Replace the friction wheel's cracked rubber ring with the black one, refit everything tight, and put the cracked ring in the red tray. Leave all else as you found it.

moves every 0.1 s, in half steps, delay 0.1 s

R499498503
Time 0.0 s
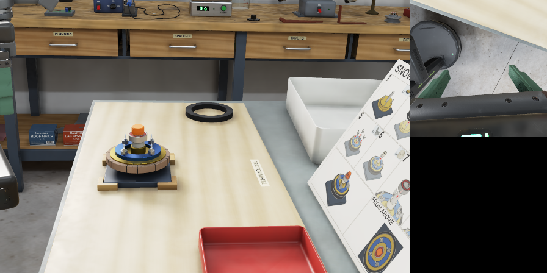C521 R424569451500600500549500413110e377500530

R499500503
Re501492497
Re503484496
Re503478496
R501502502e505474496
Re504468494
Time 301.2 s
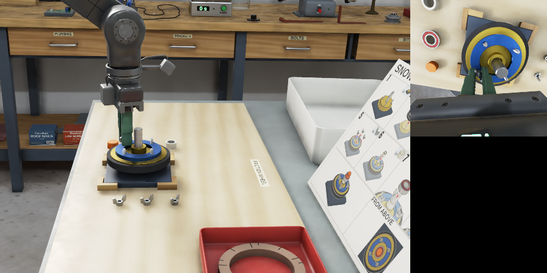C521 R465607504500600500530500404011e398484501

R498498500500606500500
R498498500500606500500
R498498500500606500500
R498498500500606500500
R498498500500606500500
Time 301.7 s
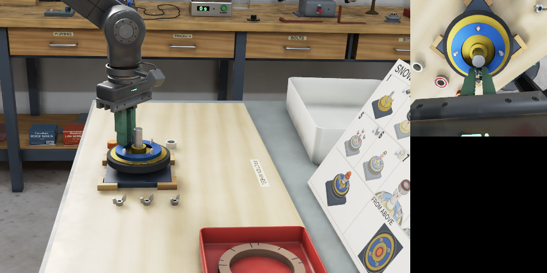C521 R465607503500600500444500417011e398484501

R498498500500606500500
R498498500500604500500
R498498500500592500500
R498498500500578500500
R498498500500572500500
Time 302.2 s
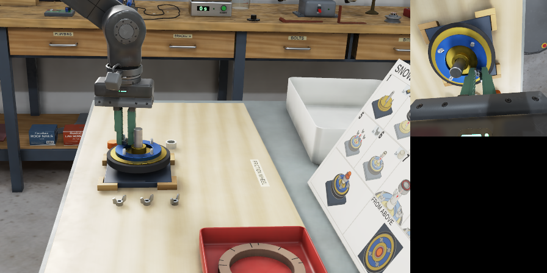C521 R465607503500600500400500507011e398484501

R498498500500572500500
R498498500500572500500
R498498500500568500500
R498498500500544500500
hold
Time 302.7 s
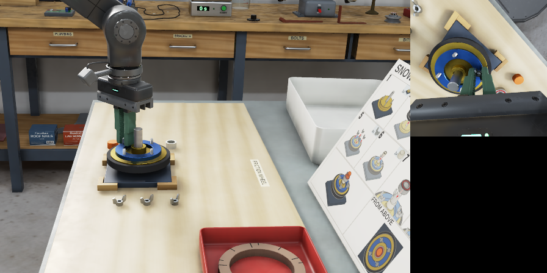C521 R465607503499600500424500565011e398484501

hold
R498498500500504500510
R498498500500504500509
hold
hold
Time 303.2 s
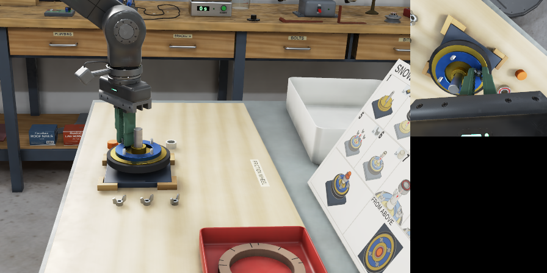C521 R465607503500600500429500570021e398484501

hold
hold
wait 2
R498490500
R498480500
R498474500
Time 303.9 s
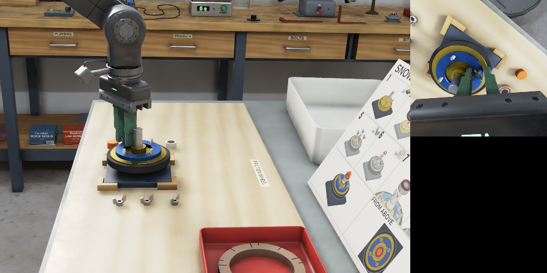C521 R465606504499600500430500571020e398484501

R498472500500498498500
R498456498500494498500
R501440494500486500500
R506448481500454500500
R511472468500420500500
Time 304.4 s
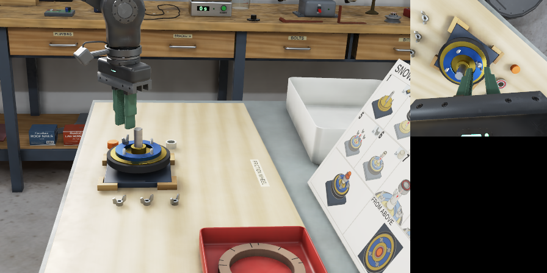C521 R465597503500600500427500569020e391481499

R514488460500404500500
R516496461500400500500
R514500462498398500500
R512500462498400500500
R514498460500400500500
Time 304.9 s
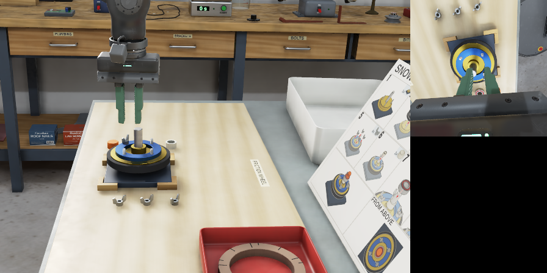C521 R469592493500600500401500487020e392481495

R514498460500400500500
R514500462500400500500
R514500462500400500500
R514498460498400500500
R514500460498400500500
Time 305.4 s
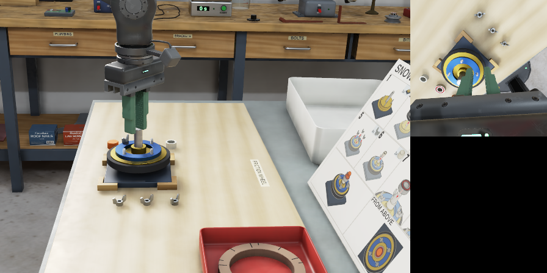C521 R473592483500600501452500412020e396482492

R514500462500400500500
R514502462500400500500
R512510462500400500500
R514524462500400500500
R513548466500408498500
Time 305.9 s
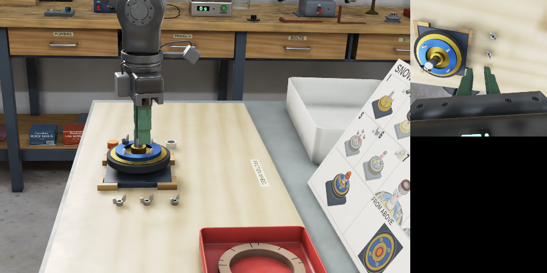C521 R477593472500600500543500410020e401484488

R510570471498424498500
R504576482498454500500
R499566494
R498536500
R498510502500500498500
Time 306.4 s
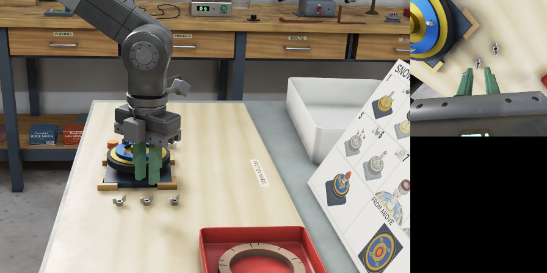C521 R480609466499600500585501447020e413491485

hold
hold
R498514502
R498530502500502500500
R498538502
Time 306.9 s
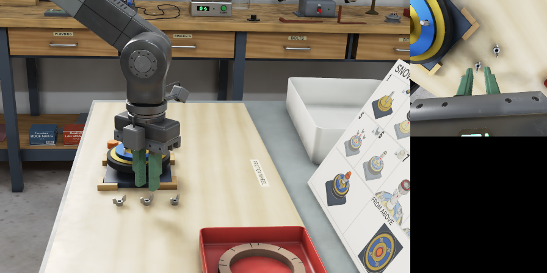C521 R480613466500600500585500447020e414492485

R496534499
R498522500
hold
R498502502
R498500502500502500480
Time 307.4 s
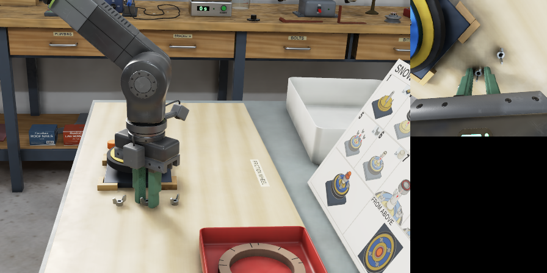C521 R480620466500600500584500446020e419495485

R498498500
hold
hold
hold
hold
R498488502
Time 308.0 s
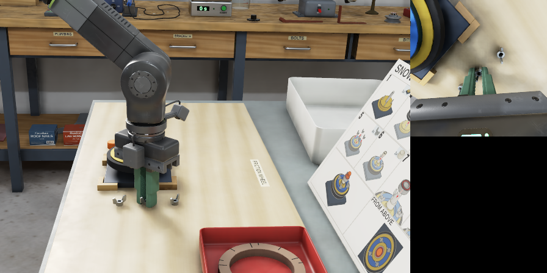C521 R480620466500600500584500445011e419495485

R498478502
R498474502
R498472500
R500456500
R500438500500498500500
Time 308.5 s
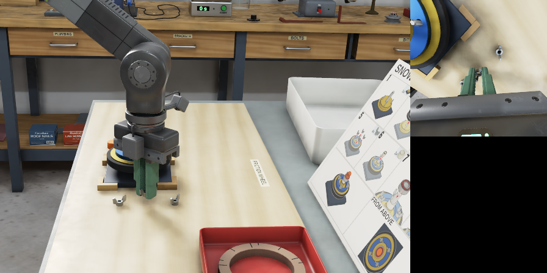C521 R480615466500600500584500445011e415493485

R497418504500490500500
R498410510500478500500
R497426522500450500500
R497450534500424500500
R498472538500412500500
